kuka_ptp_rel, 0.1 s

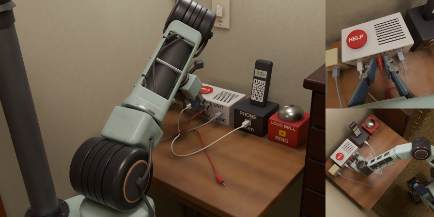R joints -30 58 37 83 93 -43 91, 527 523 56, 55 21 -81, 36 -93 0, 26. Torso joints 328. Camera -122 -553 707, 37 81 -46, 89 -45 -7

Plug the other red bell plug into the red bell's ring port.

PTP_REL {A1 0.35, A2 -1.70, A3 0.40, A4 1.98, A5 0.34, A6 -0.25, A7 0.65}
